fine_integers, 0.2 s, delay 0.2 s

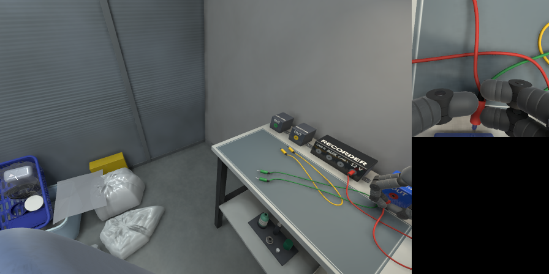R 710 -136 30, 0 24 -97, 13 96 23, 1, tips 0 -14 158, 15 9 160, -15 10 160. Base. Camera 119 55 524, 58 55 -61, 69 -73 -1
71004,-13640,2951,-2109,-31009,-3723,100,0,-1375,15832,1517,908,15979,-1517,1041,16023,0,0,0

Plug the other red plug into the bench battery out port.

71747,-13883,3022,-2097,-31036,-3711,0,0,687,14406,1517,-726,14988,-1517,-801,14917,1,-8,2
